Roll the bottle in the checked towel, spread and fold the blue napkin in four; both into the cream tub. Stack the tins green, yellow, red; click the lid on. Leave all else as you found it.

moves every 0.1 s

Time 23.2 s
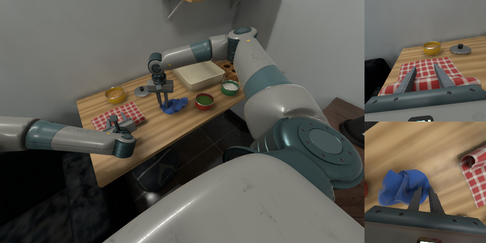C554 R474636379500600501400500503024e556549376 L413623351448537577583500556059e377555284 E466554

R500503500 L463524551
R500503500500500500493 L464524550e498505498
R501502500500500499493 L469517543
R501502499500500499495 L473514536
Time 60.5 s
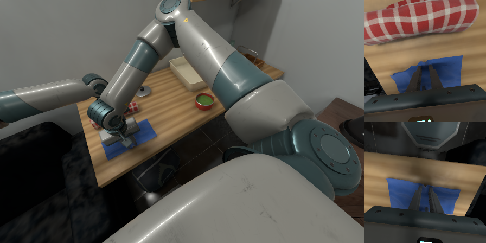C554 R440635316492599512416500446022e498528361 L429635333507599488584500554024e371550277 E466554

L501504499499500499497
hold
R501504500500500500490 L501504499500500500490
hold
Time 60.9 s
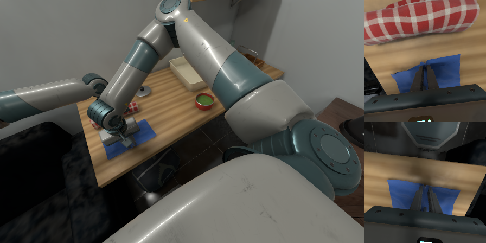C554 R440635316492599512416500446012e498528361 L429635333507599488584501554012e372551277 E466554

hold
R502504500500500500497
hold
hold
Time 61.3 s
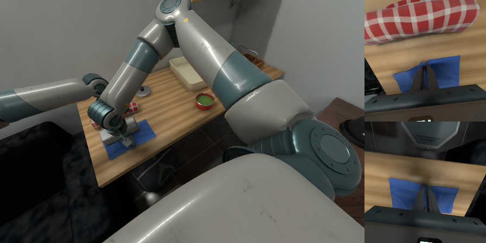C554 R440635316492599512416500446010e498528361 L429635333507599488584501554012e372550277 E466554

R502504500500500500495 L501503499500500499494
R502503500500500499495 L501503499500500499494
L500502499
R501502499
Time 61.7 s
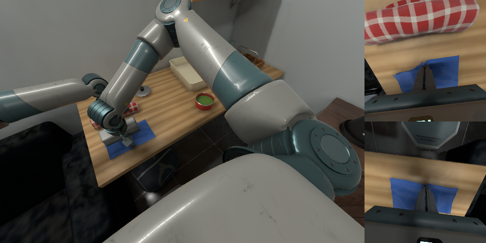C554 R440635316492599512416500446003e498528361 L429635333508599488584500554003e371551277 E466554

R502499499 L501499499
R503489501500500500500 L502488500
R507475503 L506475503
R515458508 L514458508e510474509
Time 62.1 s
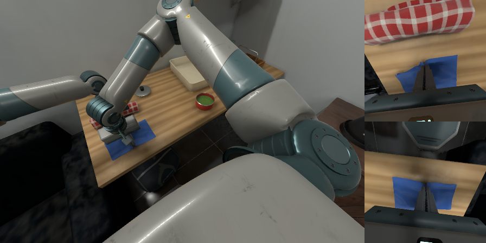C554 R441632316493599512416500446003e499526360 L430632333508599488584500555003e372549276 E466554

R525446514e540461507 L525446515e520468517
R537446523e556461511 L537445523e530468527
R546450530e567465514 L546449530e541473533
R553456534e576473514 L552456534e548478536
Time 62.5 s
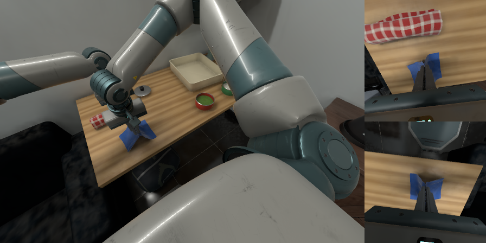C554 R452615323492599512416500445003e514513363 L441615341508599488584500554003e379539283 E466554

R555458536500499500500e581477512 L555458536500499500500e554480535
R556459536e584482508 L555459535e557481534
R553460534e583486504 L554460534e557482532
R546466529e571491500 L546465529
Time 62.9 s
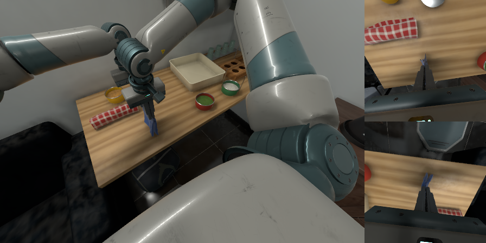C554 R469602334491599511417499445003e541507366 L457602352508599488583500555003e396533293 E466554

R537473523 L537472523
R523483514 L522482514
hold
hold
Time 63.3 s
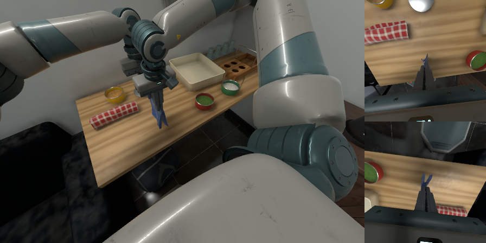C554 R476597339492599511417499445003e555505365 L465597357508599488583500555003e406529298 E466554

hold
hold
hold
hold
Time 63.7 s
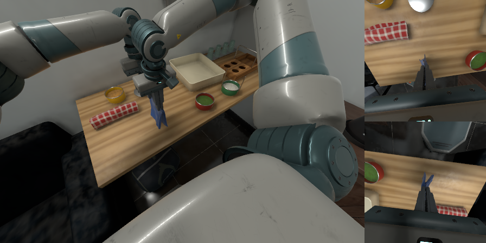C554 R477597339492599511417500445003e556505365 L465596357508599488583500555003e406529298 E466554

L500499498500499500500
hold
hold
hold
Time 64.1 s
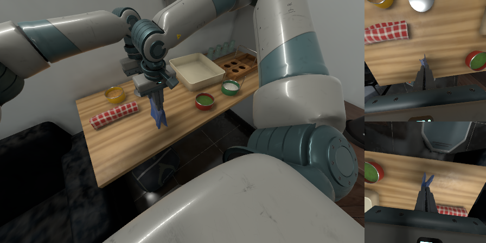C554 R477597339492599512417500445003e556505365 L465596357508599488583500556003e406529298 E466554

hold
hold
hold
hold
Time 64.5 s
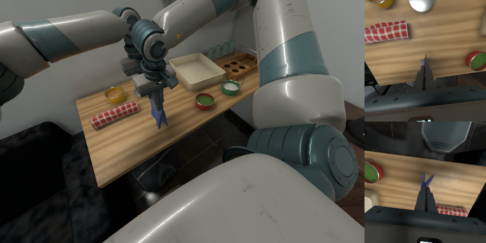C554 R477597339492599512417500445003e556505365 L465596357508599488583500556003e406529298 E466554

hold
hold
hold
hold
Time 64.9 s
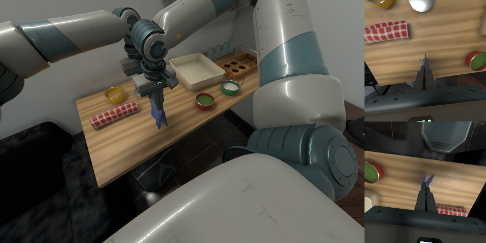C554 R477597339492599512417500445003e556505365 L465596357508599488583500556003e406529298 E466554

hold
hold
hold
hold
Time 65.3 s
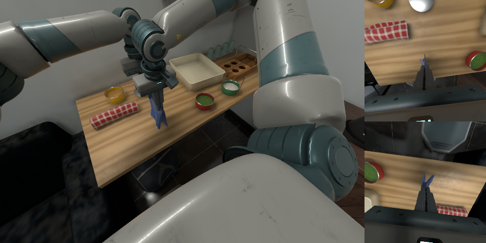C554 R477597339492599512417500445003e556505365 L465596357508599488583500556003e406529298 E466554

hold
hold
hold
hold
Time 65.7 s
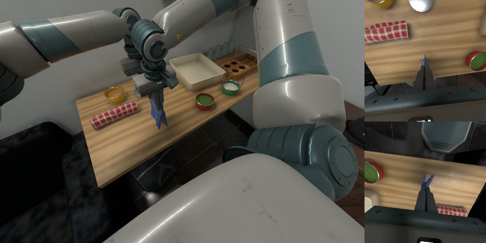C554 R477597339492599512417500445003e556505365 L465596357508599488583500556003e406529298 E466554

hold
hold
hold
hold
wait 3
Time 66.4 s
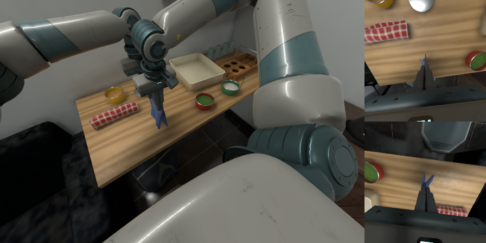C554 R477597339492599512417500445003e556505365 L465597357508599488583500556003e406529298 E466554

hold
hold
hold
hold
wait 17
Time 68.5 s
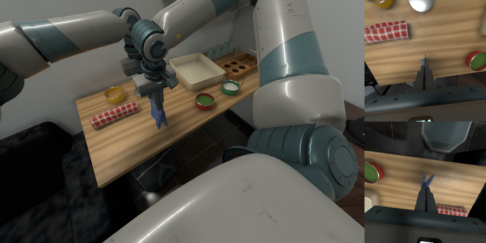C554 R477597339492599512417500445003e556505365 L465597357508599488583500556003e406529298 E466554

hold
hold
hold
hold
R493506494 L493506494
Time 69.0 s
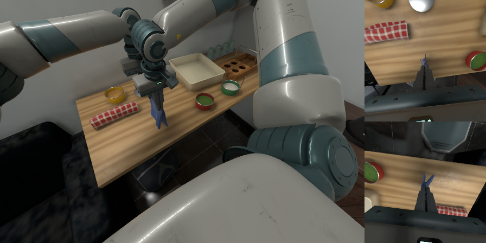C554 R477597339492599512417500445003e556505365 L465597357508599488583500556003e406529298 E466554

R485514488 L485514489
R473526480 L472526481
R463534474e438513503 L462535474e460518482
R456540470e428517501 L456540469
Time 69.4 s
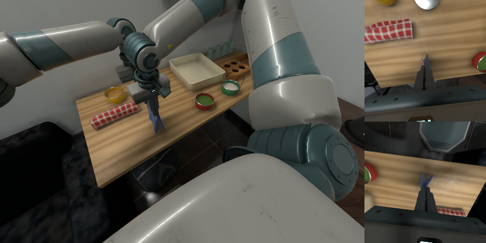C554 R470603335492599512417500445003e544507366 L458603353508599488583500556003e398533295 E466554

R453541467e425521498 L454542467
R452541466e424526494 L453541466
R452541465e426529491 L453541466
R452540465e429529487 L451540465
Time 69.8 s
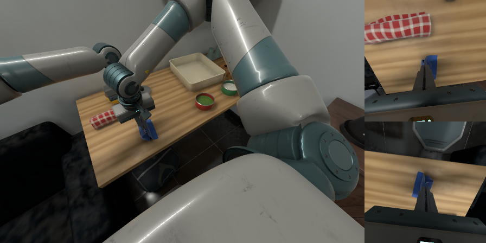C554 R456616326493599512417500445003e520514365 L444616343508599488583500556003e384539286 E466554

R451538465 L451538465
R453530466 L453530466
R456521468 L457521469
R462511472 L463511473
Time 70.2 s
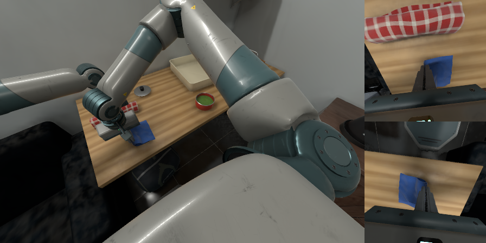C554 R443626317493599512417501445003e500522360 L431626334508599488583500556003e371545275 E466554

R469505477 L469505477e479502476
R480501485 L480501484
R490500492
L497499497
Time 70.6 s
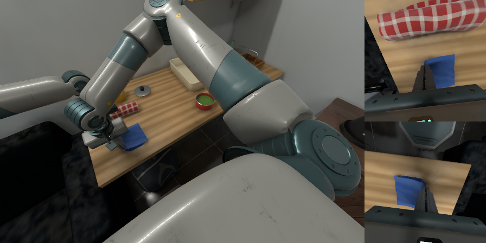C554 R433628310493599512417500445003e492524356 L421628327508599488583500556003e365545269 E466554

hold
hold
hold
hold
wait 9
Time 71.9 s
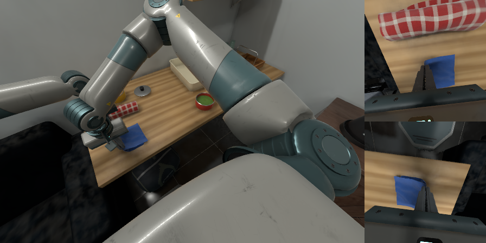C554 R432628310492599512417500445003e492524355 L421628327508599488583500556003e365545269 E466554

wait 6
R501499500500500500540
R501499500500500500540
R501499500500500500539
hold
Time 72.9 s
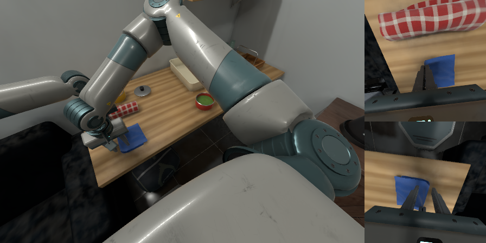C554 R432628310492599512417500445044e492524355 L421628327508599488583500556003e365545269 E466554

hold
R498499503502500501500 L501499499497500498500
R494499509504500503500 L501499499494500496500
R490500515507500504500 L501499500491500494500
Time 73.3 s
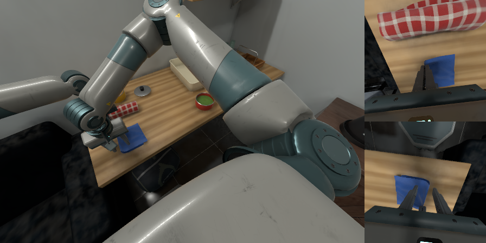C554 R432628311491599513417500445050e491524355 L421628327510599486583500556003e365546269 E466554

R487502519509500506500 L501499500491500494500
R489507517508500505500 L501499500493500495500
R493512511e495507499
R497511505e496508500 L501499499498500499500
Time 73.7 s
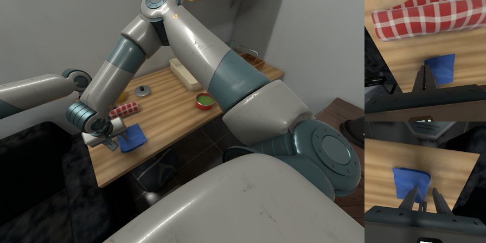C554 R428630316487597521417500445050e490524354 L421628327515596478583500556003e367548271 E466554

Re498504500
R500503500
R501501500
hold
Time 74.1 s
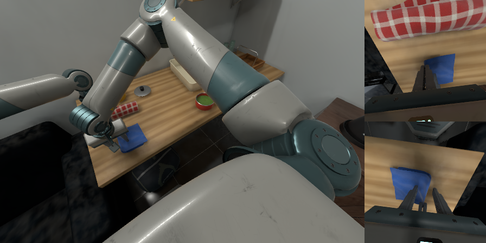C554 R428632317486597522417500445050e489525354 L421628327515596477583500556003e367548271 E466554

R501499500500500500475
hold
hold
hold
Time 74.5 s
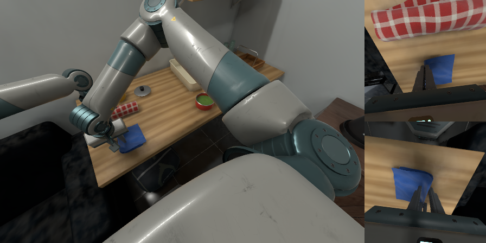C554 R428632317486597521417500445025e489525354 L421628327515596477583500556003e367548271 E466554

R501499499500500500490
R501499499500500500490
R501499499500500501492
R501499500500500501492
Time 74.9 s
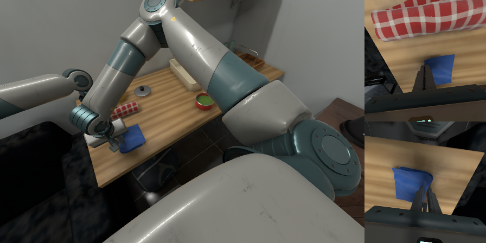C554 R428632317486597521417500445013e489525354 L421628327515596477583500556003e367548271 E466554

R501499500500500500493
hold
hold
hold
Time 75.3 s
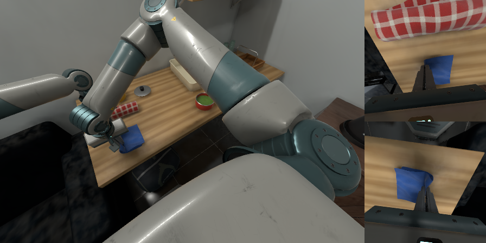C554 R428632317486597521417500445004e489525354 L421628327515596477583500556003e367548271 E466554

hold
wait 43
L501499499500500500521
hold
R501500499500500501495
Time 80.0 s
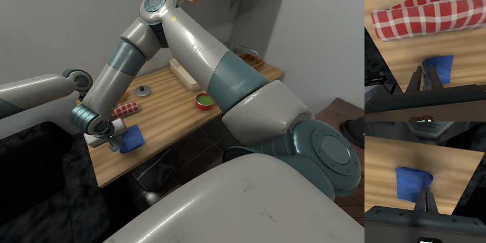C554 R428632317486597521417500445004e489525354 L421628327515596477583500556024e367548271 E466554

hold
L500499500
L499491503
R501499500 L496480506500500500504
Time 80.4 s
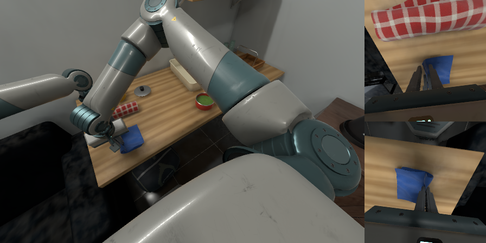C554 R428632317485597521417500445003e489525354 L421628327516596477583500556024e367548271 E466554

R501490500 L487465508
R501478500 L476455507500500500508e497477495
R501459499 L462453503e492475488
R500443499 L452456497500500500503e488476482
